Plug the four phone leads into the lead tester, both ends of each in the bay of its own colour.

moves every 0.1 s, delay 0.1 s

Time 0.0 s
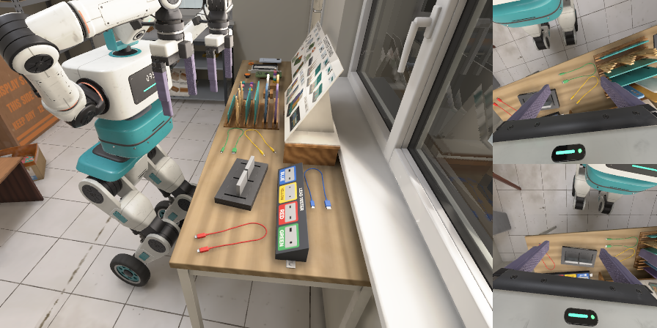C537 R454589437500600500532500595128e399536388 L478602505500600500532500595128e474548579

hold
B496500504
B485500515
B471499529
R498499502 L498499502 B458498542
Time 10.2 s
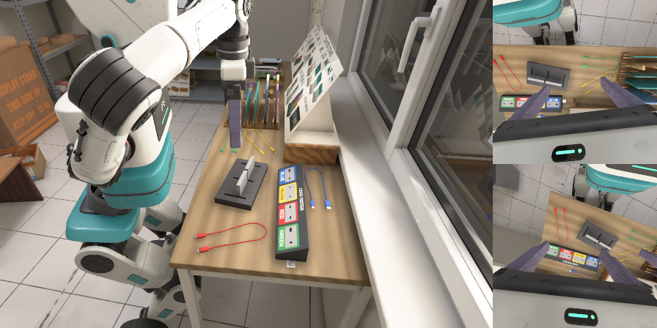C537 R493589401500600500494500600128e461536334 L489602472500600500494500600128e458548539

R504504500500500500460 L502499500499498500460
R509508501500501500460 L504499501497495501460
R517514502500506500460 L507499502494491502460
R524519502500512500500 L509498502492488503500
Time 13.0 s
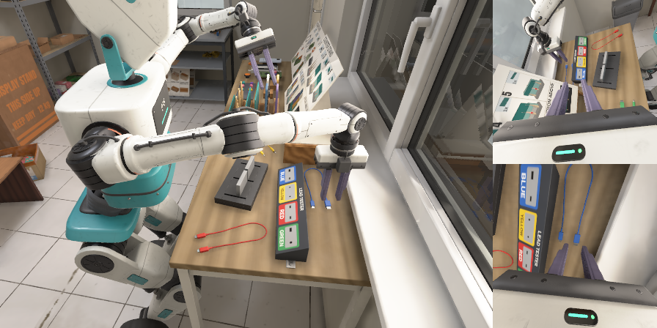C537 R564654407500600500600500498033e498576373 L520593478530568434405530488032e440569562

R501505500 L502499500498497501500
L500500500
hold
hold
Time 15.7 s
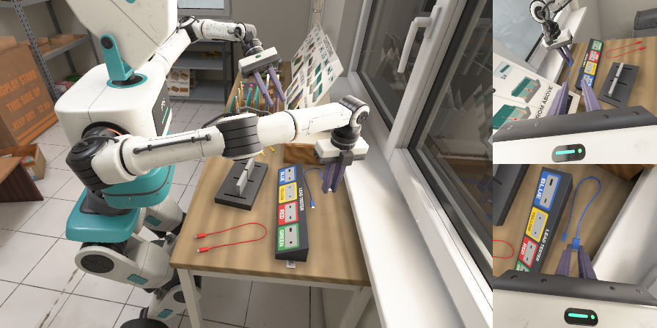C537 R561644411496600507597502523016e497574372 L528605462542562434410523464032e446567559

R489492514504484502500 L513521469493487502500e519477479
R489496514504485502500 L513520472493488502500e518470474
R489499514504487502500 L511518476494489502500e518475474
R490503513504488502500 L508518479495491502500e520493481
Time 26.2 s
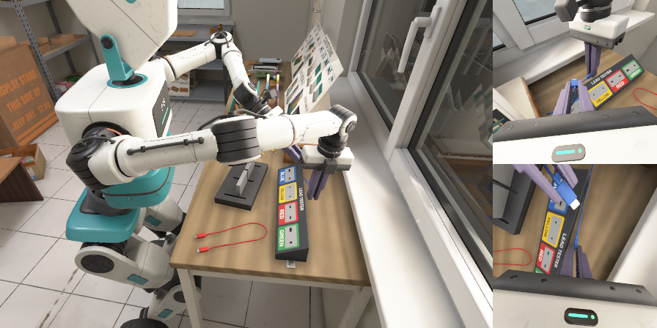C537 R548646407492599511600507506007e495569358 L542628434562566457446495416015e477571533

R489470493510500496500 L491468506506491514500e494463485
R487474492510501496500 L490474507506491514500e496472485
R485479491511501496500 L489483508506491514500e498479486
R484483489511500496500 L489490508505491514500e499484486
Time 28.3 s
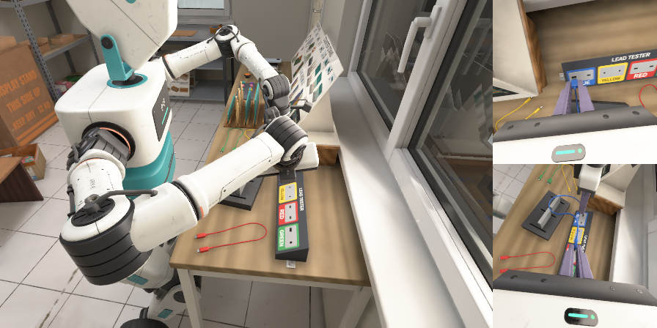C537 R525620392513582556599484501007e459571307 L533646443514599498490499401015e486567508

L501502501501500506500
L501503501
L501504500
L502505500
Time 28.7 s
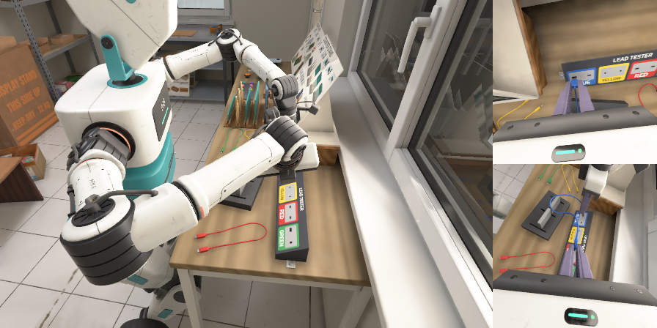C537 R525620392513582556599484501007e459571307 L534647443509600498490499401015e487569506

L503506500
L503506499
L503508499
L504510500
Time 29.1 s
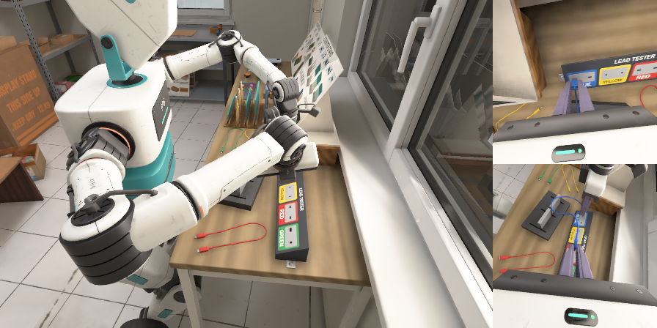C537 R525620392513582556599483501007e459571307 L534649443509600499490500401015e488570505

L505512500
L505513500
L504511500
hold
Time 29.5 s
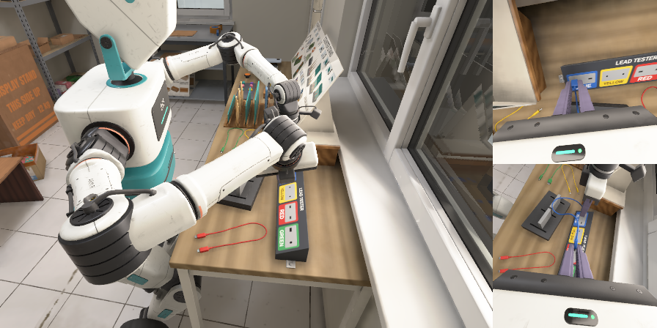C537 R525620392513582556599483501007e459571307 L535650443509600499490499401015e488571505

hold
L502506500
L500502500500500500513
L500501500
hold
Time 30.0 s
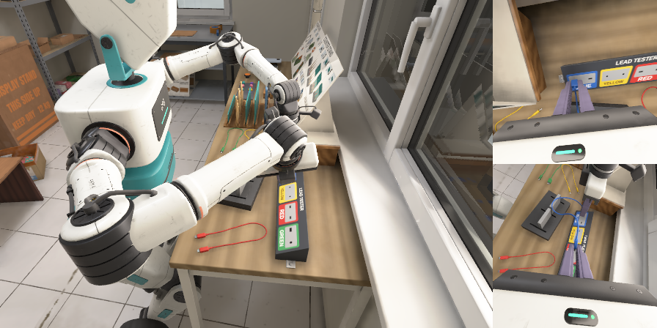C537 R525621392513582556599484501007e459572307 L535650443508600499490500400015e488571505

hold
hold
L500500500
L500498500
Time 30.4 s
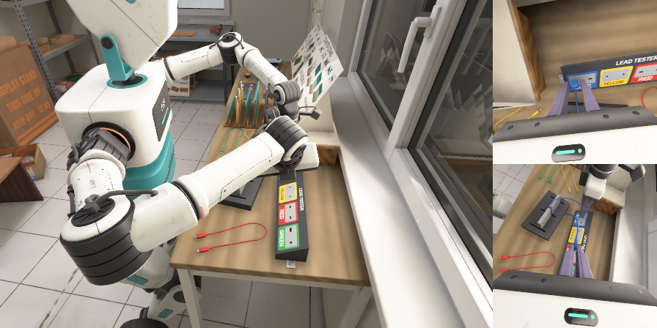C537 R525620392513582556599484501007e459571307 L535651442509600499490500401028e488571505

R499501502502500499500 L497492500499500500500
R499503505504500498500 L495484499498501500500
R498506509506500497500 L493470493494502501500
R497508513509501496500 L494458486490504502500e493486510
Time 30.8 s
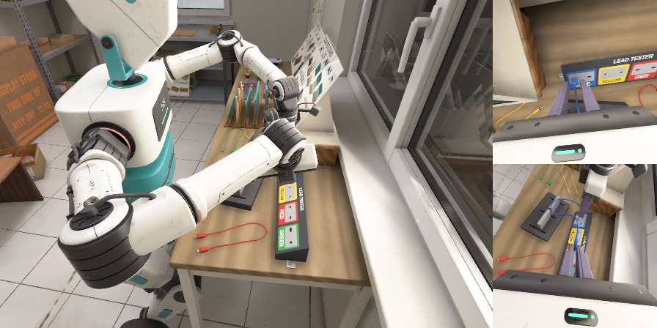C537 R525621394514579560598481501007e457574305 L534645442508600496489497401028e487568508

R497509515511501496500 L497454477487506502500
R497510517512501495500 L501455468486506502500
R497512518513501494500 L504461461485506503500
R497512519513500494500 L501469457485507503500
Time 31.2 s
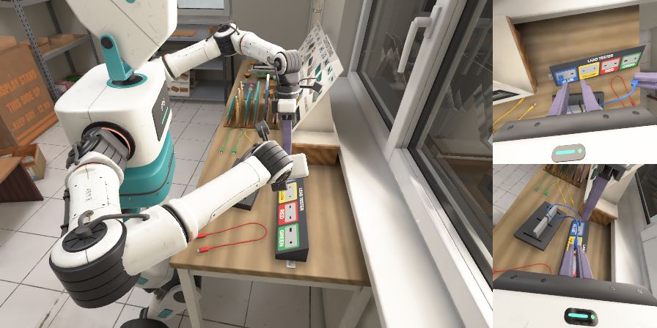C537 R524626401521567572597475496007e453581302 L533625430504597475481477405028e486565506

R497511519513500494500 L493485462484507503500
R497510518513501495500 L485499469485506502500
R497508514510501496500 L483506482489503501500
R498505508506500497500 L486508492495501501500
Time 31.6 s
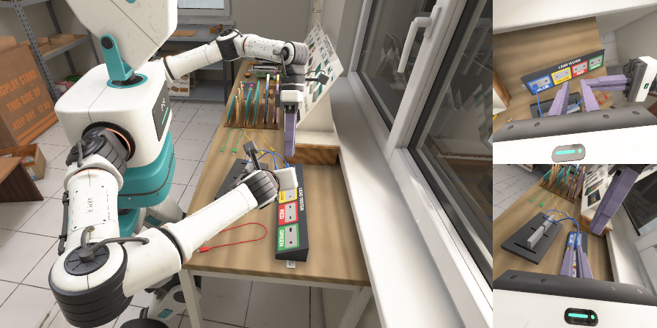C537 R522631409526550583594469489007e452587300 L529620415498589455473456414028e488570507

L492506498498501500500
hold
hold
hold
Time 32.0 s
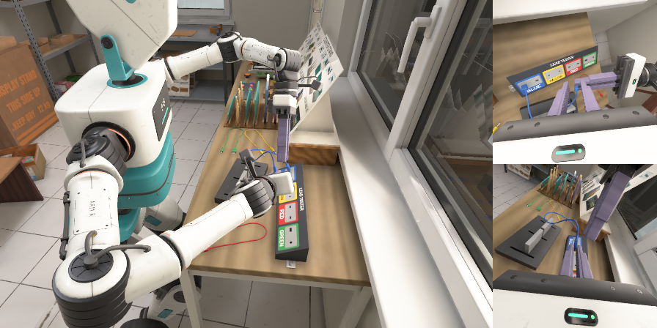C537 R522631410527546584594467488007e452588300 L526622414497588452473453416028e488571509

L496502500
L492505499
L490509498
L488513497501499499500
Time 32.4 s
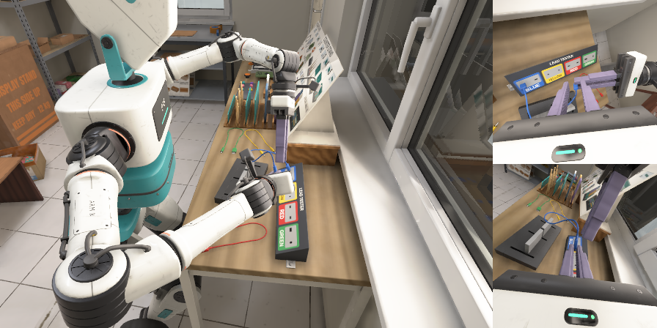C537 R522631410527547584594467488007e452588300 L524623413497588452473453416028e487571510

L491512497
L495508497
L498504498
hold
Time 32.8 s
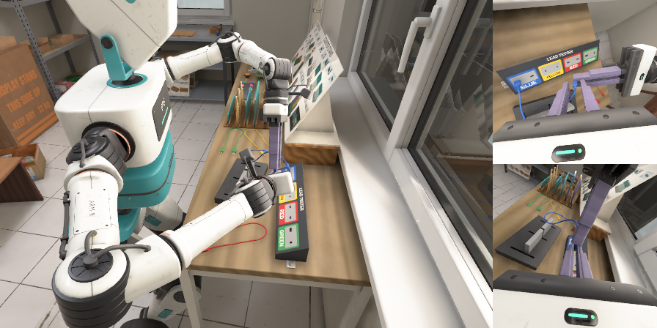C537 R522631410527547584594467488007e452588300 L520628412498588453473454415028e487572511

hold
L500500500500500500471
hold
hold
hold
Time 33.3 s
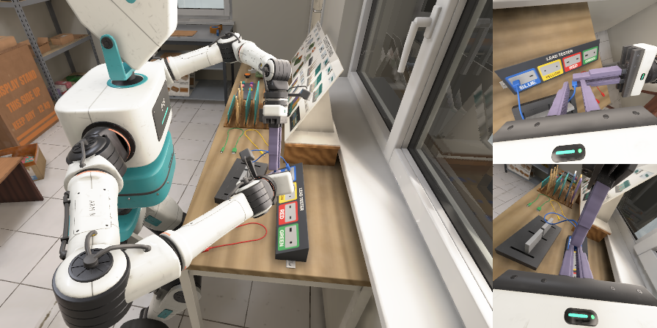C537 R522631410527547584594467488007e452588300 L520628412498588453473454415018e487572511

hold
hold
R500500501500501500518
hold
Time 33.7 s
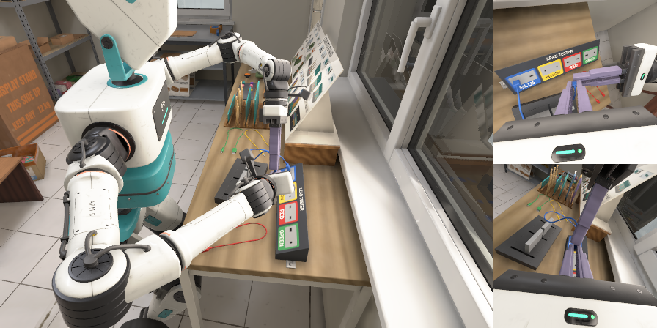C537 R522631410527547584594467488007e452588300 L520628412498588453473454415011e487572511

R500500500500500500500
hold
hold
hold
R499500496 L499498502
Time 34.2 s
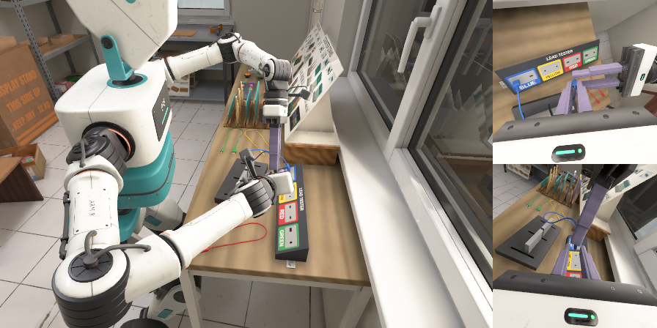C537 R522631410527547584594467488025e452588300 L520628412498588453473454415011e487572511

R499500490 L496493506501500500500
R497500481 L494489513504498499500
R496498470 L494487522509496497500
R496496469 L499493527513494496500
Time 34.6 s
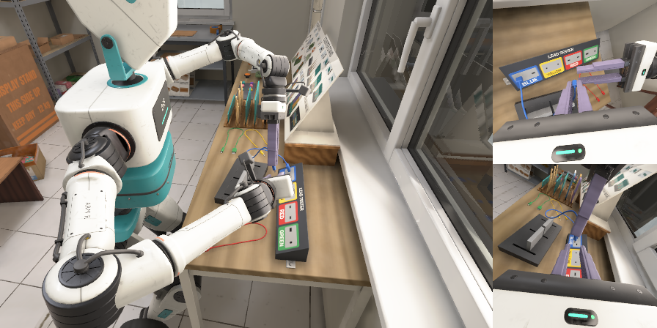C537 R521631402527547584594467488025e445590298 L518624418502591459475460412011e485567514

R497493476 L507505527515494496500e493480495
R497491484 L516520524515494496500e498488488
R498490490 L522531520515493496500
R499490493 L522537516514493495500
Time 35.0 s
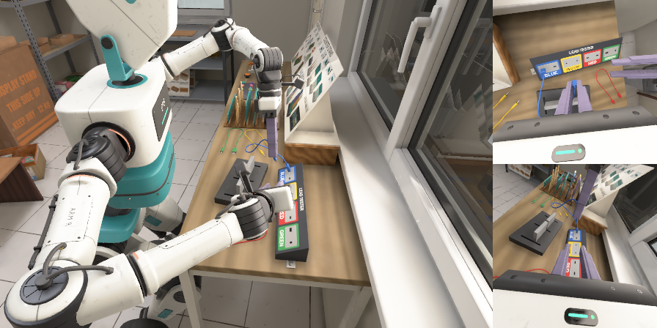C537 R519628394527546584594467488025e438591296 L523629428510597478481480404011e484561509

R499490493 L521539511513494495500
R498492493 L517533507511496496500
R499495493 L511523503507497497500
R499497496 L505513500
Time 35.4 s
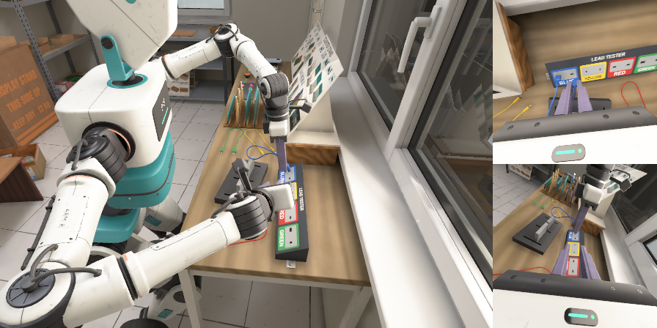C537 R519624391527547584594467488025e436591296 L531645432516599497489499401011e487565499

R499499499
L500501500
R500500500
hold
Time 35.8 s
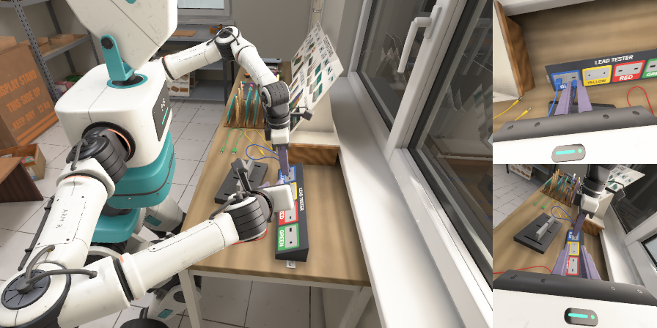C537 R519624390527547584594467488025e436591295 L532647432517598498490500401011e487565499

L501501500500500501500
L502502501501500502500
L503503501
L503504500
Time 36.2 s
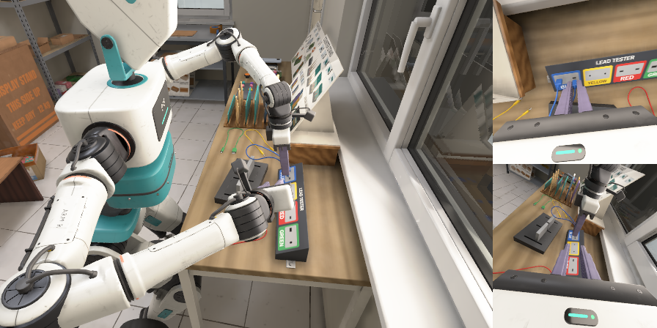C537 R519624390527547584594467488025e436591295 L533648432515599499490500401011e488566498

L502505500
L502506500
L503506500
L503507500
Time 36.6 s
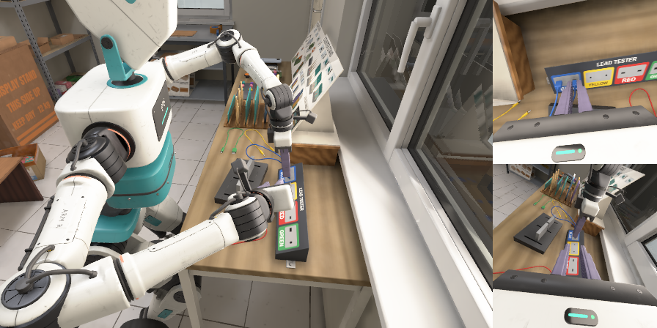C537 R518623390527547584594467488025e436591295 L533649432515599499489500401011e488568498

L504510500
L505512500
L505512500
hold
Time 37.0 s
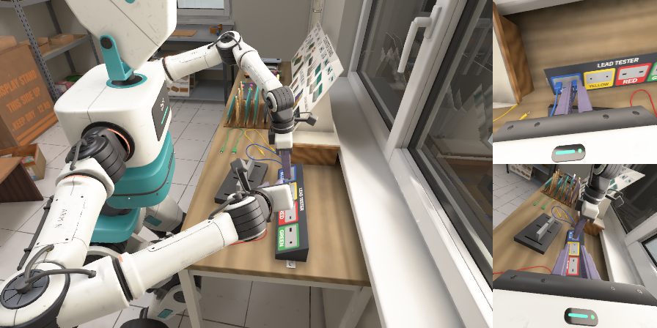C537 R518623390527547584594467488025e436591295 L534651432515599499490500401011e489569497

hold
L502505500500500500500
L500502500500500500514
L500501500
hold
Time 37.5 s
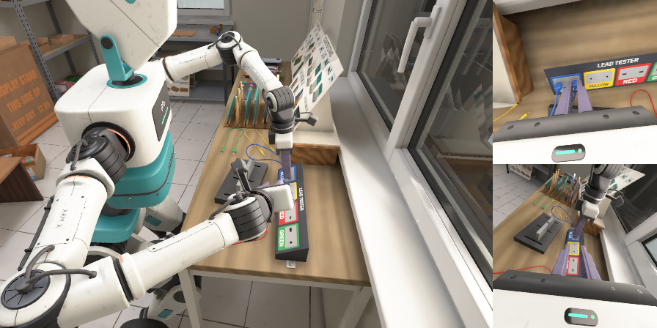C537 R519624390527547584594467488025e436591295 L534651432515599499490501401014e488568497

hold
L499498500
L497493500
L494485501
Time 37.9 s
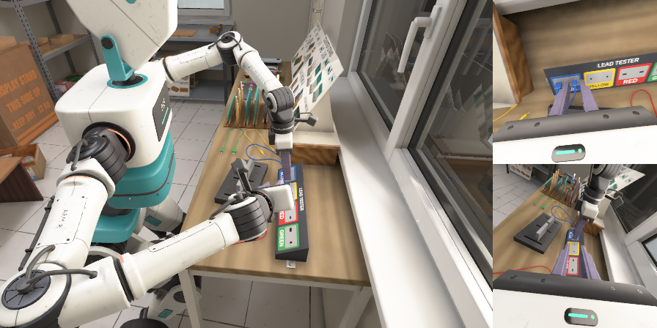C537 R519624390527547584594467488025e436591295 L534650432515599499489500401025e488568498

L489473502
L483464502
L481459502
L482461502
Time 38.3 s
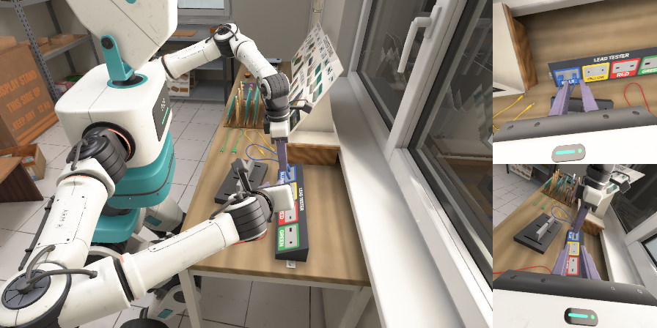C537 R519623390527547584594467488025e436591295 L528637433516599499490500401025e484559501

L487471502
L491482501
L496491500
hold
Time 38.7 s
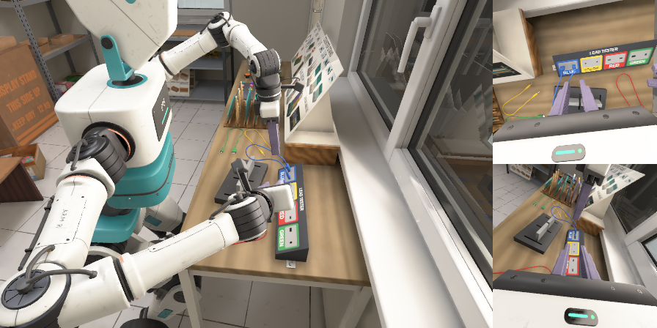C537 R519624390527547584594467488025e436591295 L523626433516599499489500401025e482555503

hold
hold
B498500495
B494500483
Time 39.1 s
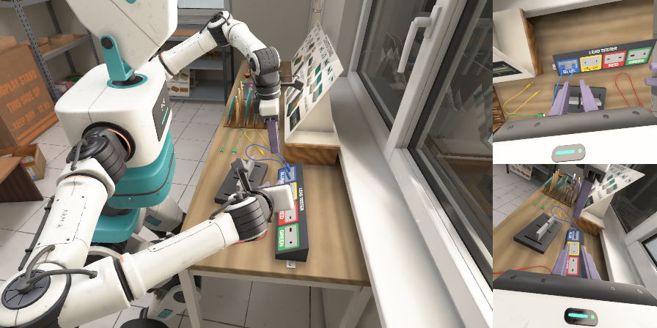C537 R518624390528547584594467487025e435591295 L522625433515599499489500401025e482555502

B489500466
R499499498 B484501451
L499500498 B480501441
B479501438
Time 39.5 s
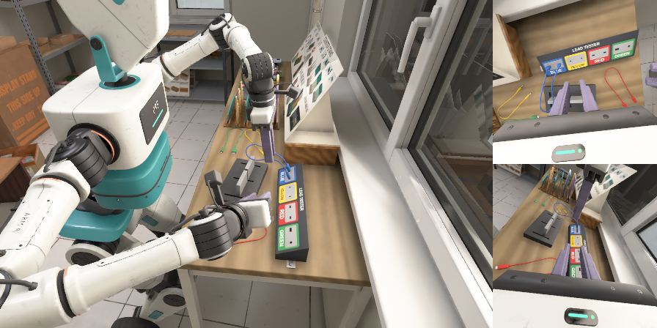C537 R505623374539547579591467475025e409591293 L515626416515599497475500403025e485555491

B480501440
R500501500 L501500500 B483501449
B488501463
R501501501 L501500501 B494500480
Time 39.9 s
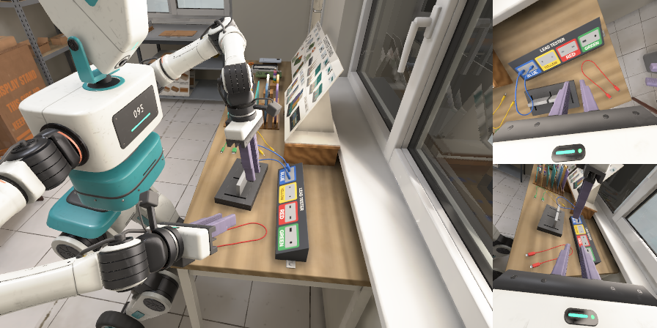C537 R486623359551546572586467460025e379591294 L503625399514599495460501408025e485555477

hold
R502500501 L501501501
hold
hold
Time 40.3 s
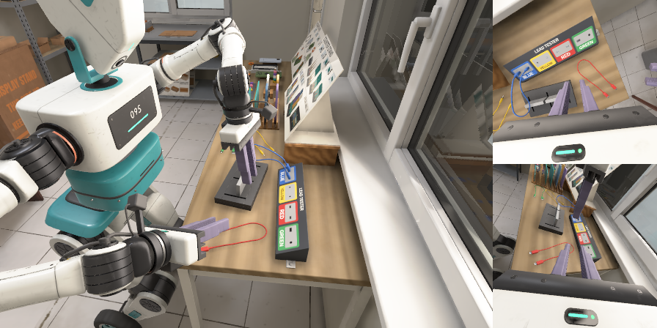C537 R486623359552547572585467460025e378591294 L503626399514599494459500409025e485555477

hold
R499502501500500500504 L500499500499502500503
R497505502500501501500 L499497500497505499500
R495508503498504505500 L499495500495508499500
R493509503496508509500 L499493499493510498500
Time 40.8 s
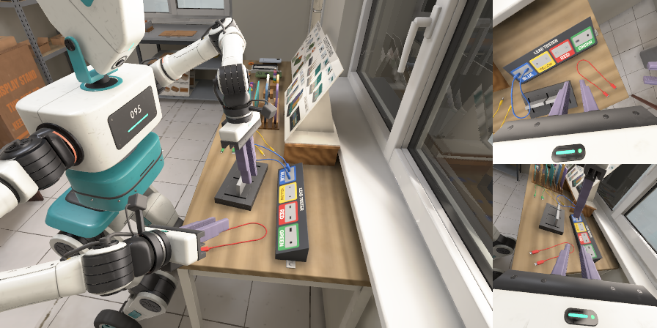C537 R485625359552548571585469459029e377591294 L502625398515598490455498411025e486555481

R492509504495510511500 L499493499492511498500
R492509504494511512500 L498492500492512498500
R492509505494512513500 L498492500492512498500
R491509505495512513500 L498493500492512499500
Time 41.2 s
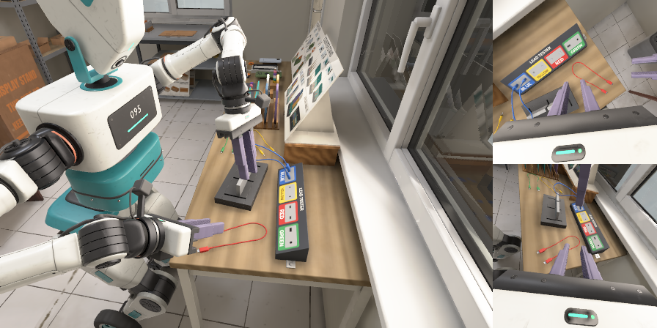C537 R481629361553562558583479448029e377591294 L502621398515596476440490421028e487557491

R491509505495511513500 L498493499493512499500
R491509505495511513500 L499493499493511498500
R491508505495512513500 L499493500492511498500
R492508505495512512500 L499492500492512499500
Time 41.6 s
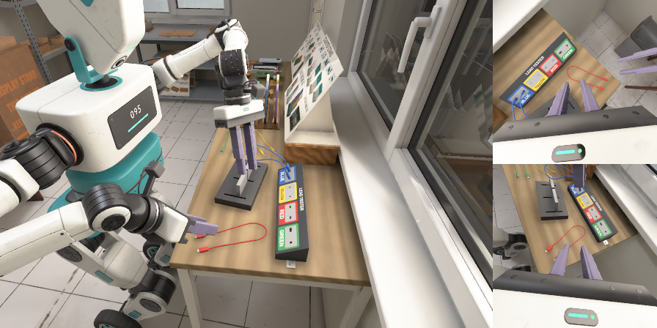C537 R477633363548576543575490435029e383588294 L501618398512592463426483435028e488561499

R492509505494511512500 L499492499492512499500
R491510504494511513500 L498493499492512498500
R492510504495512513500 L498493500492512498500
R492510504495512512500 L498493500492511499500
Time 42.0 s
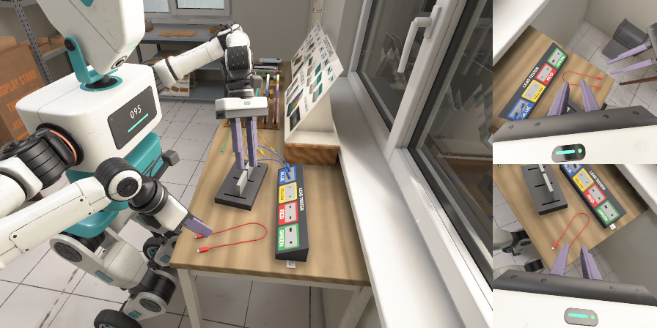C537 R474637365539588528564497423029e395582294 L501615398506586450415478452028e489566507

R493511504495511512500e530483507 L498492499492511499500
R493512504495511513500 L499493499492512498500
R494513503494511513500 L499493500492512498500
R495514503494511513500 L499492500492512498500
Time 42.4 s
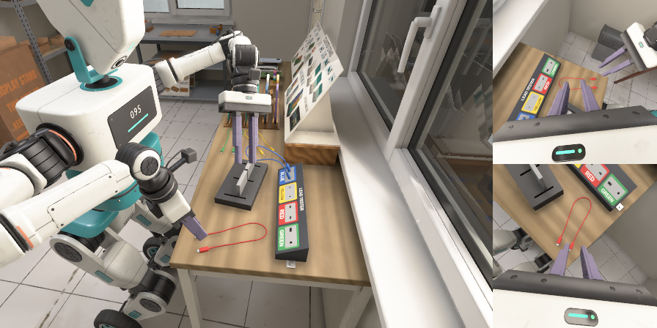C537 R470642367525596515549501413029e409575298 L500611398499579439407476471028e489573512

R495515503495512512500 L499492499492512498500
R495516502495511512500 L498493499493511499500
R497517502495510512500 L498493499493511499500
R498517502495510511500 L499493500493511498500
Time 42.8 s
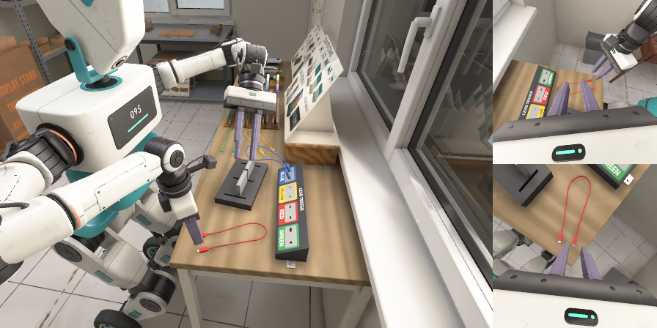C537 R468650368505600503531501405029e423573305 L499607397488571431403477494028e490579515

R499514501497506506500 L499495500494509499500
R499510500 L499497499496506499500
R500505499 L499499499
R500502500
